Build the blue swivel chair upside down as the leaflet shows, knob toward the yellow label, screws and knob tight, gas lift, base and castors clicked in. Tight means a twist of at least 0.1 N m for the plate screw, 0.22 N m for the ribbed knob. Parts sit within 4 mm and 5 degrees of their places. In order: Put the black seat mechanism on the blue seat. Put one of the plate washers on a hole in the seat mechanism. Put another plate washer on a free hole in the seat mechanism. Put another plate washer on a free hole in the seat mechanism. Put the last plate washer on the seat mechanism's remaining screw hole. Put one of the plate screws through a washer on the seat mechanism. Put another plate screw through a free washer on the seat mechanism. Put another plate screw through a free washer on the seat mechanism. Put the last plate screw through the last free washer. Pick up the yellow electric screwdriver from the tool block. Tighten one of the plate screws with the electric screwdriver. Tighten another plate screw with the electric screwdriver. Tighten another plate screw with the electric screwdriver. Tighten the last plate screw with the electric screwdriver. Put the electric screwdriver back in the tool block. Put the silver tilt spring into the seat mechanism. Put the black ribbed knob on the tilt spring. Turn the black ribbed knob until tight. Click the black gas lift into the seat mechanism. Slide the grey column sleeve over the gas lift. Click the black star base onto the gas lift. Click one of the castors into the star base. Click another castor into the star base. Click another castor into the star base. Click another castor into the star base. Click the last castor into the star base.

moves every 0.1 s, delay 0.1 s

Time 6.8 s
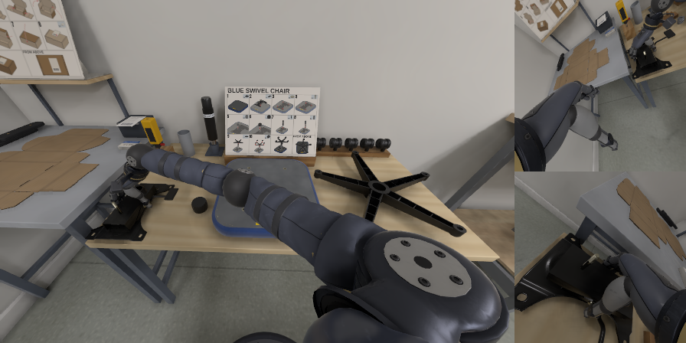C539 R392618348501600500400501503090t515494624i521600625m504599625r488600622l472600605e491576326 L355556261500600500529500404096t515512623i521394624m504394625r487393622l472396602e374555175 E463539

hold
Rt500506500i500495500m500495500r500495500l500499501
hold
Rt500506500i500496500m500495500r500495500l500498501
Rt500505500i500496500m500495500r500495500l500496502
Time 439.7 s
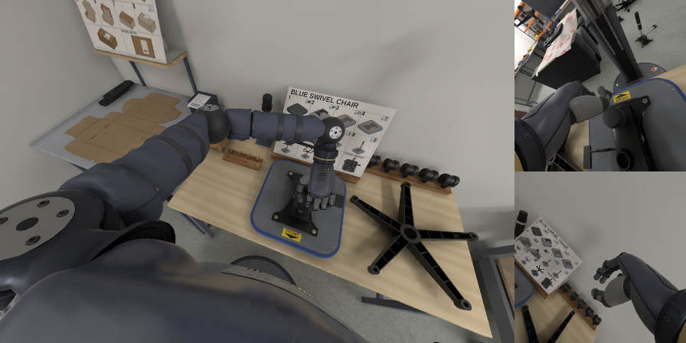C557 R632549304501594534501466594017t515531624i523562625m506563625r490540566l479539560e636550195 L543630308501600500511500599000t541432588i517438628m505449598r488449601l468442597e472574331 E521557

Lt492509496i500504499m500502493
Lt497503498i500503499m500500495l501500494
L503501502498500500500t498502499i500503499
L510505505493500501500t498502499i500502499
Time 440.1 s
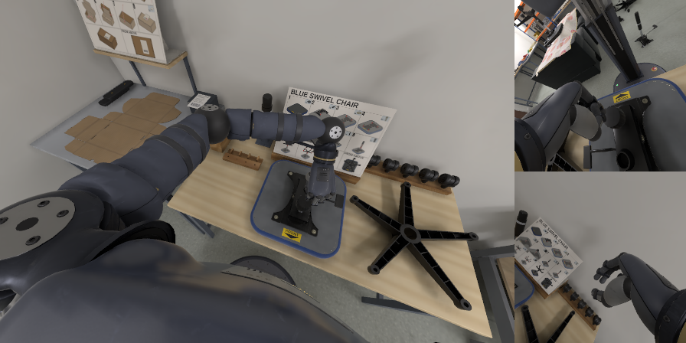C557 R632549304501594534501466594017t515531624i523562625m506563625r490540566l479539560e636550195 L543630308501600500511500599000t523454582i517450625m506457576r490460567l477462561e472574331 E521557

L517509508489500502500t498501498
L521512511486500502500
L520514509486500502500i500502500
L514517503491500501500
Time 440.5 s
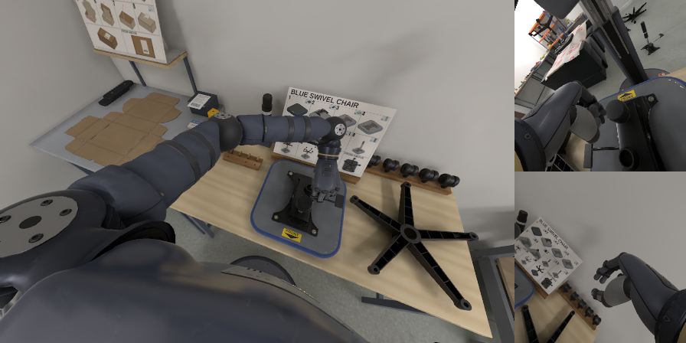C557 R632549304501594534501466594017t515531624i523562625m506563625r490540566l479539560e636550195 L549633311499599485511515598000t521456581i517452624m506456574r490460567l478462560e482578326 E521557

L507517499496501500500i500501500
L502515497i500499500
L501511498
L501506499
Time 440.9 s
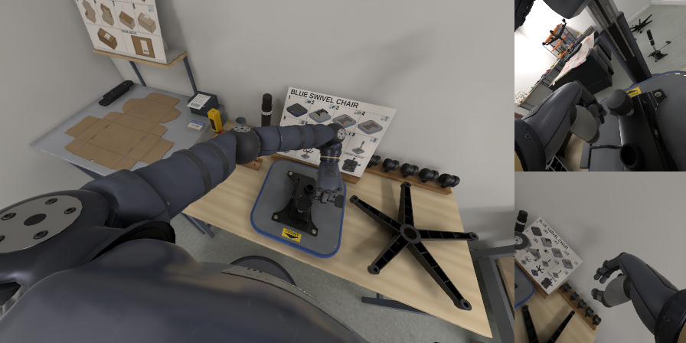C557 R632549304501594534501466594017t515531624i523562625m506563625r490540566l479539560e636550195 L553640311497597475512525596000t521456580i517453624m506456574r490460567l478462560e491581320 E521557

Li500498501
Li500498501
hold
L497500497
